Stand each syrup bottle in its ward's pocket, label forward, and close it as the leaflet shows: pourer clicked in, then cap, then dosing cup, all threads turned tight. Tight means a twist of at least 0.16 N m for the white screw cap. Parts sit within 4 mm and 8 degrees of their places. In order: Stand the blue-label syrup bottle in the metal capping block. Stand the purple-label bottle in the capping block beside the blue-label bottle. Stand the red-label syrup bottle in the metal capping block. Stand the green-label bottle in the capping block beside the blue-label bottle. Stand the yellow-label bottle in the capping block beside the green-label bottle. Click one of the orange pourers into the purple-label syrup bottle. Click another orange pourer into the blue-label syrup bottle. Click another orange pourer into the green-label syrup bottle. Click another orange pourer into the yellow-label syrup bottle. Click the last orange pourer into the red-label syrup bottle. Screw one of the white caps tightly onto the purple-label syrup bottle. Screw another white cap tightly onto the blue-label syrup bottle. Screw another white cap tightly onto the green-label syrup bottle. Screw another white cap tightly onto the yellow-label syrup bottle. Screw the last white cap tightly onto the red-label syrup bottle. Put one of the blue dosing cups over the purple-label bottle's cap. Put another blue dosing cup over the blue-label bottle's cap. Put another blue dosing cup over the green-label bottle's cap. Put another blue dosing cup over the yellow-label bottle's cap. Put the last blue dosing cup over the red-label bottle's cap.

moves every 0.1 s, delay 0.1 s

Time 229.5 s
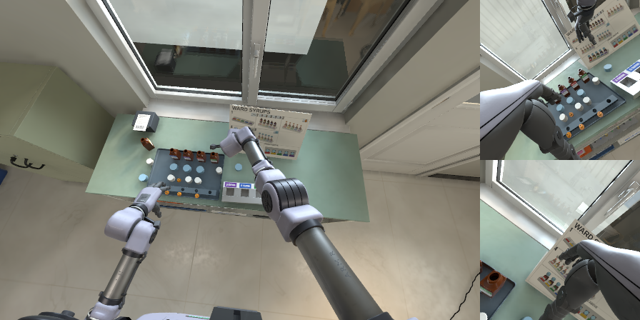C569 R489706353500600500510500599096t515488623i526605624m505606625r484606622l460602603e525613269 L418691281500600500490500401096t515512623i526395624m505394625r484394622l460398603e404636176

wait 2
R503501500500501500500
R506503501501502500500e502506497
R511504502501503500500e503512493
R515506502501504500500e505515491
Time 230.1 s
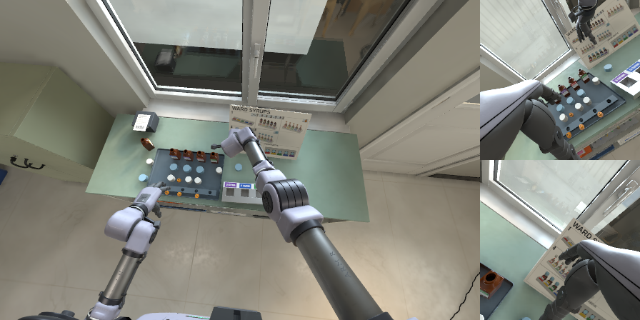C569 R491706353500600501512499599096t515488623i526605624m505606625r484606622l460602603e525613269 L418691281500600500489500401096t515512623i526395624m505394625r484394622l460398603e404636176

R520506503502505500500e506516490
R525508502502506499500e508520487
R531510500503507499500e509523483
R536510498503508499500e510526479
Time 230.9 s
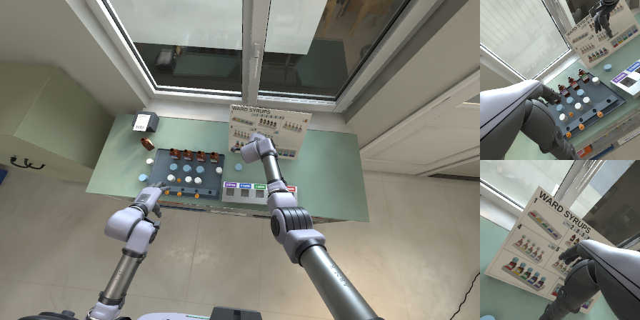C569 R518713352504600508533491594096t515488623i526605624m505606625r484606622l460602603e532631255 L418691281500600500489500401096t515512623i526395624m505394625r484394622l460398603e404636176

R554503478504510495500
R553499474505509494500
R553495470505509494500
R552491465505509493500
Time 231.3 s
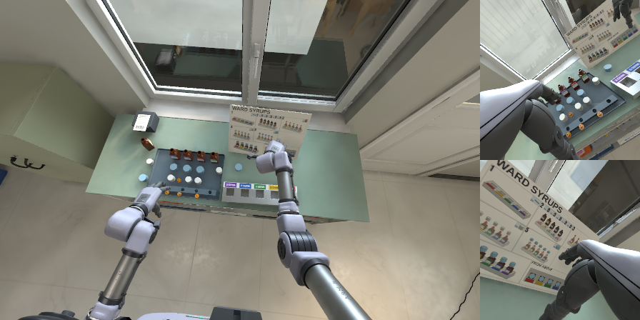C569 R541713342513598513545483588096t515488623i526605624m505606625r484606622l460602603e538643239 L418691281500600500489500401096t515512623i526395624m505394625r484394622l460398603e404636176

R549486463505508493500
R545481461505507493500
R542477459505506493500
R536474459505505493500
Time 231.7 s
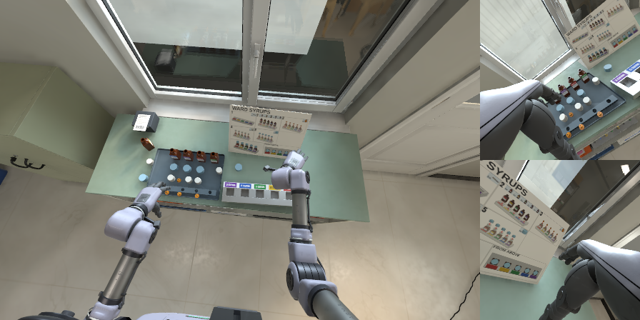C569 R561706326523596518552472580096t515488623i526605624m505606625r484606622l460602603e544650218 L418691281500600500489500401096t515512623i526395624m505394625r484394622l460398603e404636176

R531470459505504493500
R525468460505503493500
R520467461504503494500
R515467465504502495500
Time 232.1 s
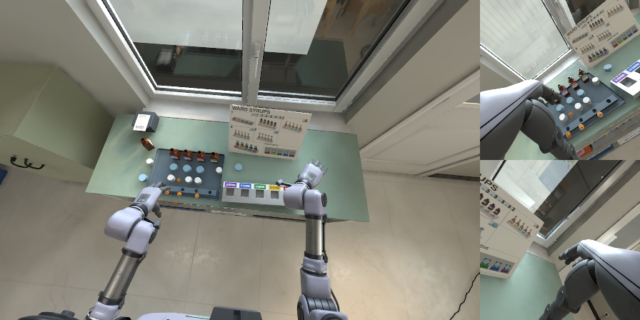C569 R574693309533591524553461575096t515488623i526605624m505606625r484606622l460602603e550652198 L418691281500600500489500401096t515512623i526395624m505394625r484394622l460398603e404636176

R512467467504501495500
R509468469504500495500
R505471474503500496500
R503474478503500497500
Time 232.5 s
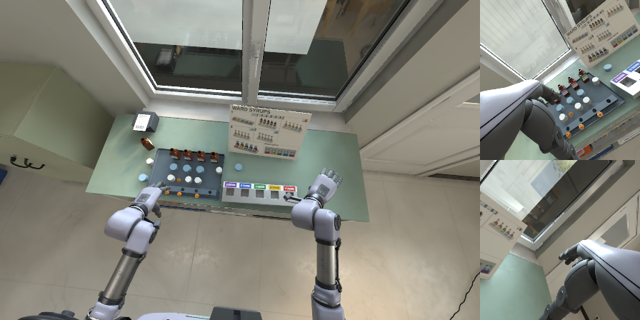C569 R579679295540587529551453572096t515488623i526605624m505606625r484606622l460602603e554650181 L418691281500600500489500401096t515512623i526395624m505394625r484394622l460398603e404636176

R502478481503500498500
R501482485
R500486489501500499500
R500491493501500499500
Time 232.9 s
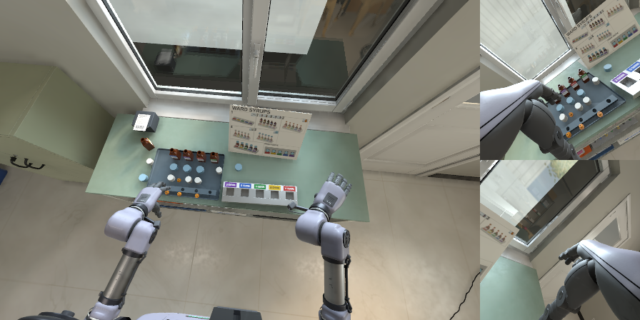C569 R579669288541585532550449571096t515488623i526605624m505606625r484606622l460602603e557647172 L418691281500600500489500401096t515512623i526395624m505394625r484394622l460398603e404636176

R500495496
hold
hold
hold
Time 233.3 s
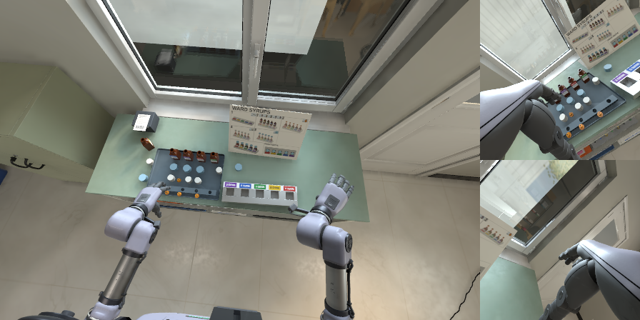C569 R579668286542585533549449570096t515488623i526605624m505606625r484606622l460602603e558646170 L418691281500600500489500401096t515512623i526395624m505394625r484394622l460398603e404636176

hold
Lr500501500
Lr502518501l501505503
Lr504548490l507532506
Lr505562461l512559488
Lr503544449l511556462
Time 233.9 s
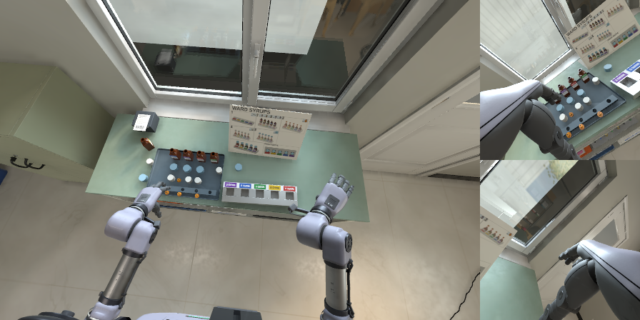C569 R579668286542585533549449570096t515488623i526605624m505606625r484606622l460602603e558646170 L418691281500600500489500401096t515512623i526395624m505394625r487428618l465418610e404636176

Lr501518461l505531452
Lr500503480
Lr500500492l500500490
L499500501t500499500i500501500m500501500r500500495l500500496
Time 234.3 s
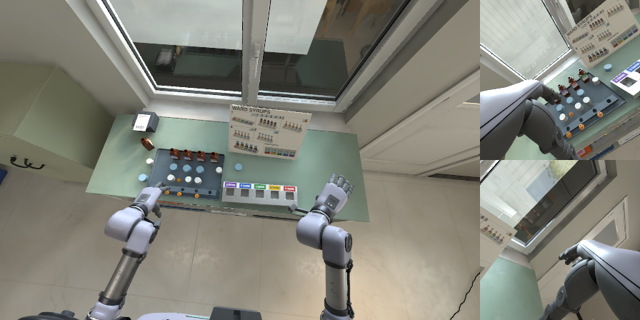C569 R579668286542585533549449570096t515488623i526605624m505606625r484606622l460602603e558646170 L418691281500600500490500401096t515512623i526395624m505394625r489460570l473463562e405636176

L489500506500497500500t500496501i500504501m500505500
L476501513500493500500t500492501i499508501m500508500
L460501522500489500500t500490501i499510501m500510500
L448501529500486500500t500489500i499510500m500511500
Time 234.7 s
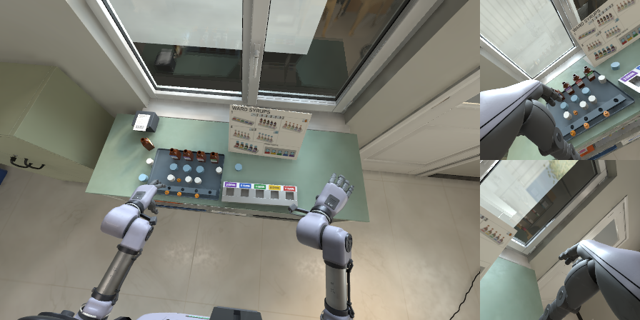C569 R579668286542585533549449570096t515488623i526605624m505606625r484606622l460602603e558646170 L411692284500600500496500400091t515506624i525401626m505400625r489460566l473463559e399634179

L441501533500484500500t500489500i499510500m500511500
L439502534500483500500t500489500i499510500m500511500
R500500500 L439502534501483501500t500494500i500504500m500505500
L439501534501483501500t500495500i500504500m500505500
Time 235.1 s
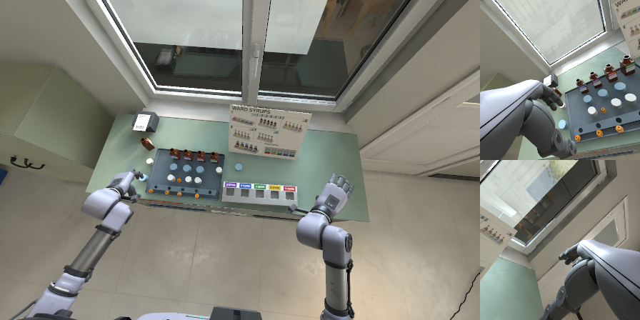C569 R579668286542585533549449570096t515488623i526605624m505606625r484606622l460602603e558646170 L386692298501600499520499402064t515493624i524414626m505414625r489460566l473463559e381627193

L439502534500482501500t500496500i500501500m500501500
L438502534500482501500t500488500i500505500m500506500r500500498l500499499
L440502533500483501500t500499500i500501500m500501500r500500499l500499500
L443502531500484501500t500502500r500500501
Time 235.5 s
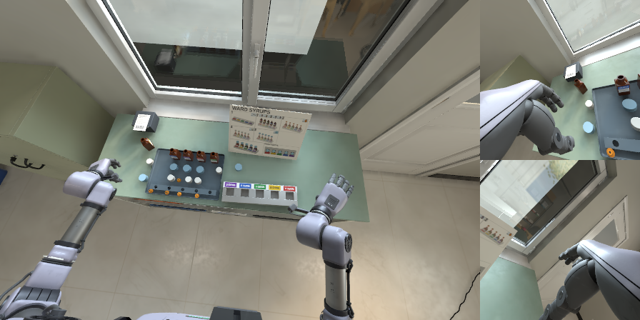C569 R579668286542585533549448570096t515488623i526605624m505606625r484606622l460602603e557646170 L360693313501600500544499410052t515485624i524417626m505418625r489460565l473462559e378626209

L453502526500486501500r500500501l500500501
L467502519500490501500
L482502511500495501500
L495502504t500501500
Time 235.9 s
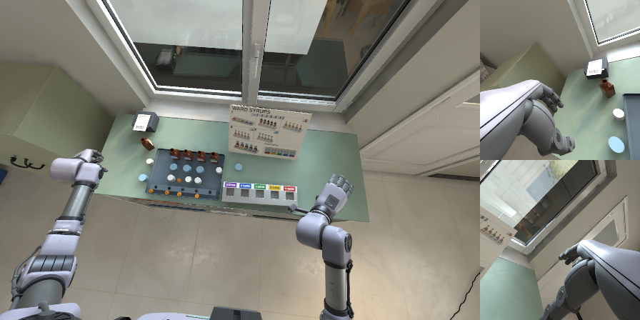C569 R579668286542585533549448570096t515488623i526605624m505606625r484606622l460602603e557646170 L341693323501600500559499419057t515489624i524417626m505417625r489460566l473462560e381628226

hold
hold
hold
hold
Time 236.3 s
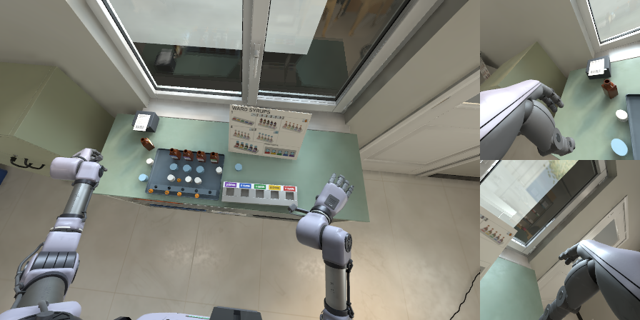C569 R579668286542585533549449570096t515488623i526605624m505606625r484606622l460602603e557646170 L341694324500600500559500419058t515490624i524417626m505417625r489460566l473462560e382629228

B503499500
B513498500
B527495500
B542493500
B553491500
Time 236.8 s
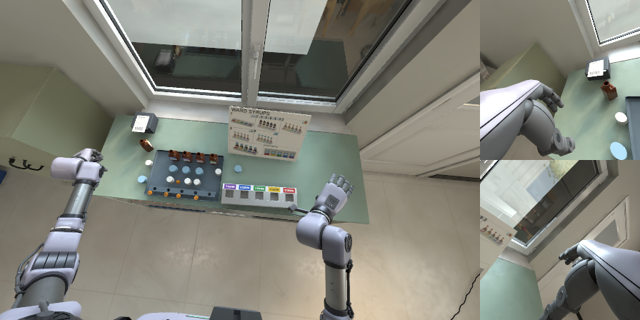C569 R579668286542585533549449570096t515488623i526605624m505606625r484606622l460602603e557646170 L341694323500600500559500419058t515490624i524417626m505417625r489460566l473462560e382629228

B558490500
B558490500
B553491500
B544492500
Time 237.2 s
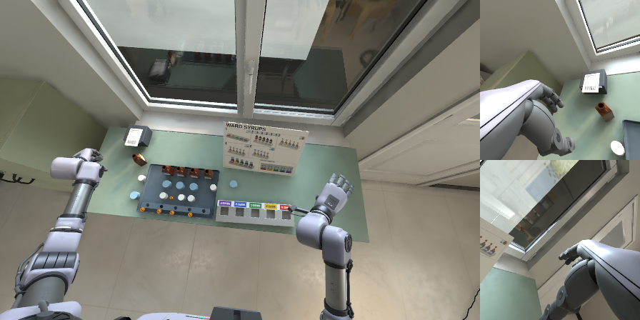C569 R579668286542585533549448570096t515488623i526605624m505606625r484606622l460602603e557646170 L341694324500600500559500419058t515490624i524417626m505417625r489460566l473462560e382629228

B531494500
B516497500
hold
hold
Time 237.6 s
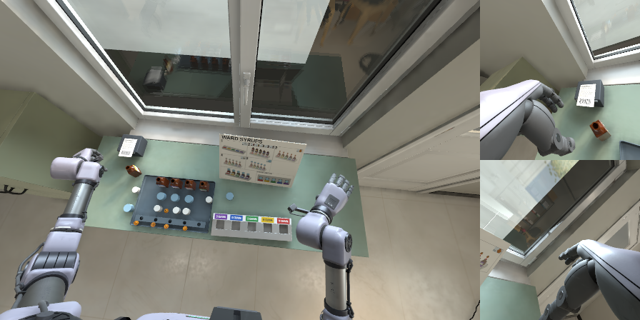C569 R579668286542585533549448570096t515488623i526605624m505606625r484606622l460602603e557646170 L341694324500600500559500419058t515490624i524417626m505417625r489460566l473462560e382629228

hold
hold
hold
hold
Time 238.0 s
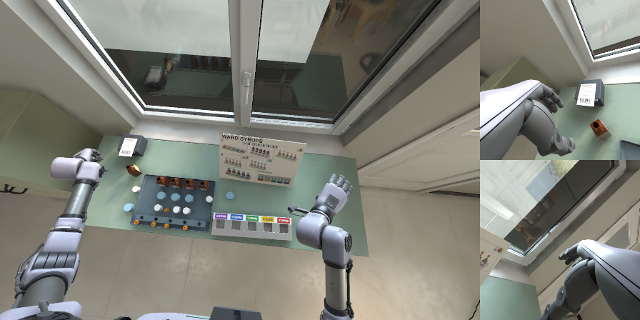C569 R579668286542585533549449570096t515488623i526605624m505606625r484606622l460602603e557646170 L341694323500600500559500419058t515490624i524417626m505417625r489460566l473462560e382629228

R500501500 L500501500
R500504500e500504500 L500504500e500504500
R500511500e500511500 L500511500e500511500
R500518500e500518500 L500518500e500518500
R500524500e499521500 L500524500e502522501
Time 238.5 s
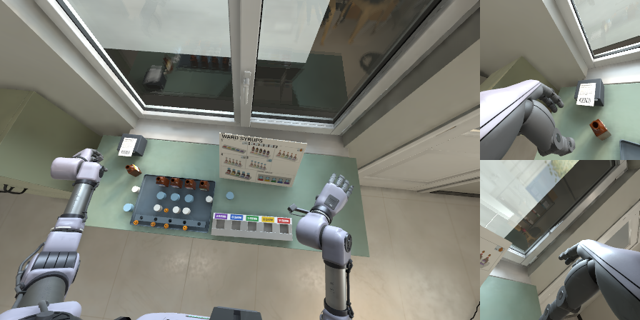C569 R579668286542585533549449570096t515488623i526605624m505606625r484606622l460602603e557646170 L341694323500600500559500419058t515490624i524417626m505417625r489460566l473462560e382629228

R500526500e499521499 L500525500e502523502
R500524500e499520499 L500524500e502522501
R500521500e500520500 L500522500e501521500
R500520500e500521500 L500521500e500521500
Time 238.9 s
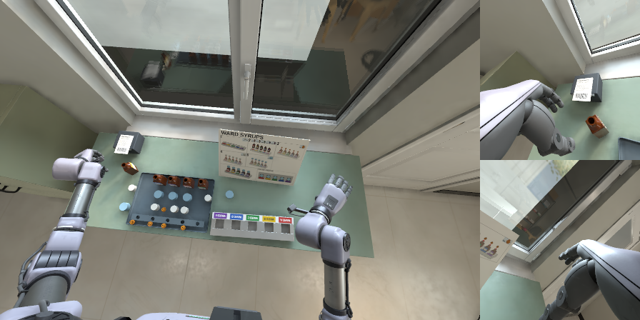C569 R579670286542585533549449570096t515488623i526605624m505606625r484606622l460602603e557646170 L341696323500600500559500419058t515490624i524417626m505417625r489460566l473462560e383630228

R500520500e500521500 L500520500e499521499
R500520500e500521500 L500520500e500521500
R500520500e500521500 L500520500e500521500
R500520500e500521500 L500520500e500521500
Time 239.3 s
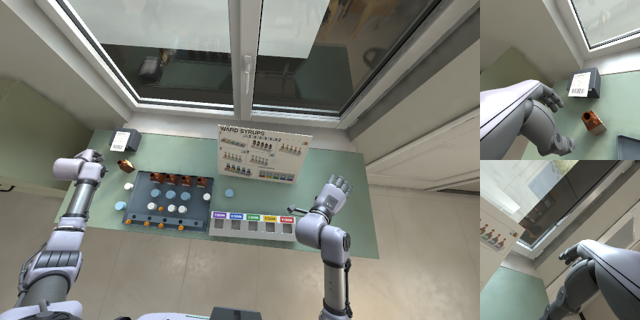C569 R579670286542585533549449570096t515488623i526605624m505606625r484606622l460602603e557646170 L341696323500600500559500419058t515490624i524417626m505417625r489460566l473462560e383630228

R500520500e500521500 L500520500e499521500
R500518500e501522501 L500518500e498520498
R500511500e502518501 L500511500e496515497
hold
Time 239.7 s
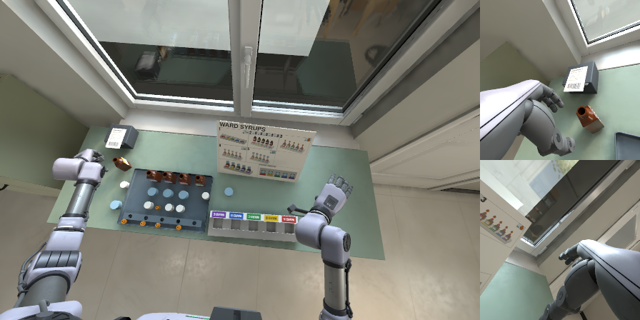C569 R579669286542585532549449570096t515488623i526605624m505606625r484606622l460602603e557646170 L341695323500600500559500419058t515490624i524417626m505417625r489460566l473462560e382629228

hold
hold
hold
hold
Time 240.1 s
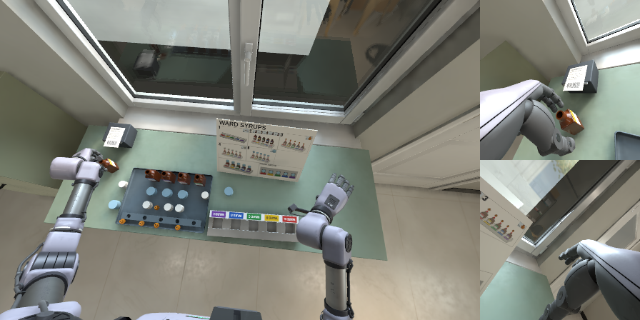C569 R579667286542585533549448570096t515488623i526605624m505606625r484606622l460602603e557646170 L341693323500600500559500419058t515490624i524417626m505417625r489460566l473462560e382629228

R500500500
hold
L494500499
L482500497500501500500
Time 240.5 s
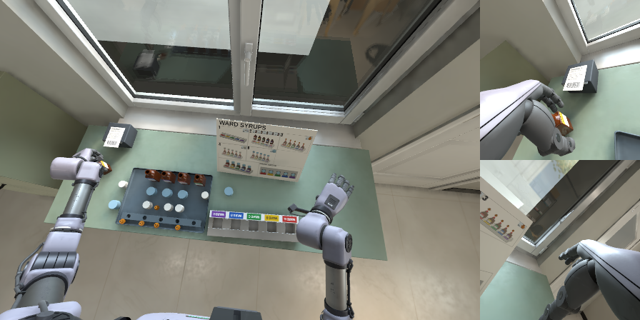C569 R579668286542585533549449570096t515488623i526605624m505606625r484606622l460602603e558646170 L341694323500600500559500419058t515490624i524417626m505417625r489460566l473462560e382629228

L473499495500502500500
L472499495500502500500
L479500496
hold
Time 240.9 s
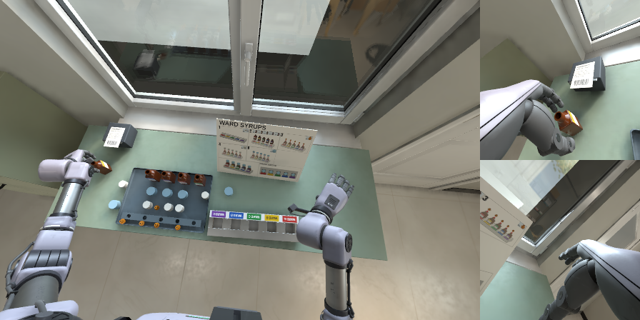C569 R579668286542585533549449570096t515488623i526605624m505606625r484606622l460602603e558646170 L332693322500600500557499418058t515490624i524417626m505417625r489460566l473462560e379625229

hold
hold
L500500500
hold
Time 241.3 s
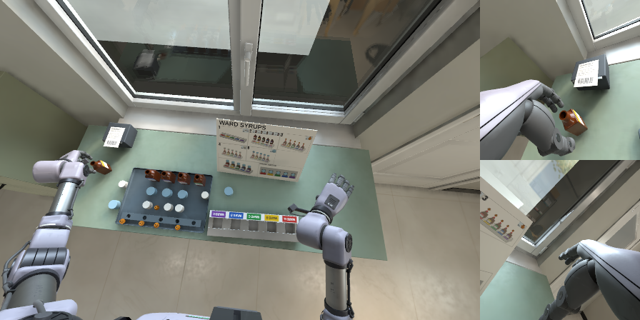C569 R579668286542585533549449570096t515488623i526605624m505606625r484606622l460602603e558646170 L329694321500600500557500418058t515490624i524417626m505417625r489460566l473462560e378625230

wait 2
L505500497500493500500
L511500493500485500500
L519500488500475500500
L523499486500468500500
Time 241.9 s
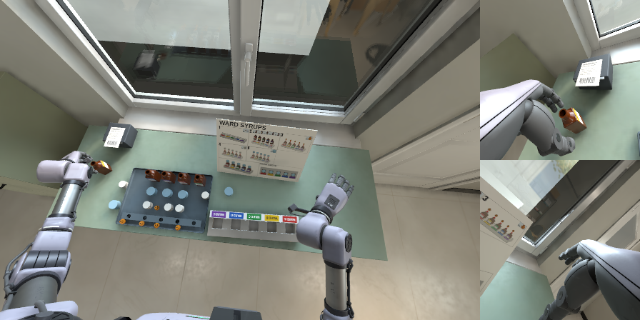C569 R579668286542585533549449570096t515488623i526605624m505606625r484606622l460602603e558646170 L331693320500600500566500425058t515490624i524417626m505417625r489460566l473462560e379626228

L525499485500465500500
L525499484500464501500
L521499487499469501500
L516499490499477500500
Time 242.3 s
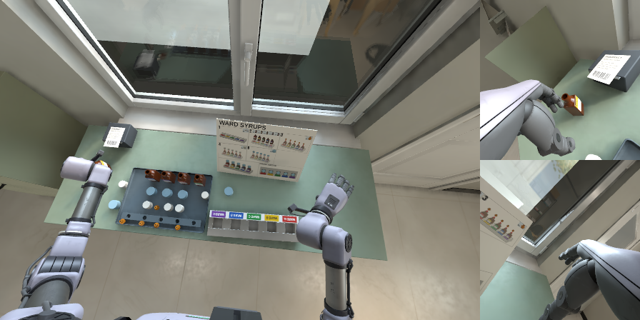C569 R579668286542585533549449570096t515488623i526605624m505606625r484606622l460602603e557646170 L341693313500600501594501465058t515490624i524417626m505417625r489460566l473462560e385632225

L509499495499488499500
hold
hold
L500501500500500500500
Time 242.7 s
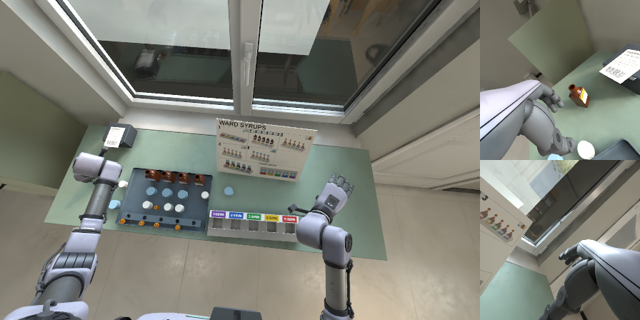C569 R579668286542585533549449570096t515488623i526605624m505606625r484606622l460602603e557646170 L346692311500600500599500486058t515490624i524417626m505417625r489460566l473462560e389635227

hold
hold
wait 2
B500497500
B500486500
